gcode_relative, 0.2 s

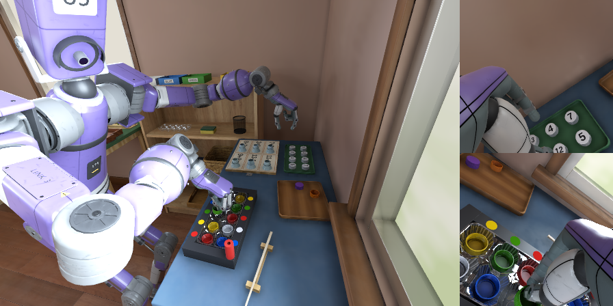R 445 21 62, 0 0 -100, 100 -6 0, 0, tips 15 38 125, 17 51 125, 6 44 67, -10 42 58. L 616 397 183, 0 0 -100, -100 0 0, 23, tips 15 -21 124, 15 -73 126, 6 -43 74, -10 -40 66. Base. Camera 620 -419 492, -26 85 -46, 96 25 -8

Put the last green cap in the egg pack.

T1 G91 G1 X0.9 Y1.0 Z-13.3
